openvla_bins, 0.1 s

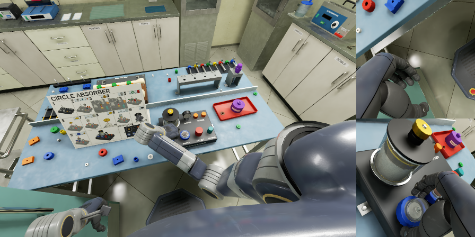R -48 98 734, 0 56 83, 74 -55 37, 58, tips 15 10 124, 24 83 125, 6 83 125, -10 40 61, -22 40 55. L -279 382 520, 15 86 49, 28 44 -85, 40, tips 15 -19 124, 21 -74 125, 4 -74 126, -12 -75 122, -27 -77 109. Base. Head -18 56. Camera 738, 0 -55 -83

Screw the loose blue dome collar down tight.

128 128 128 128 106 94 154 128 128 128 128 128 128 128 128 128 128 128 129 129 128 129 128 128 128 128 128 128 107 128 128 128 128 128 128 128 128 128 128 128 128 128 128 128 128 128 128 128 128
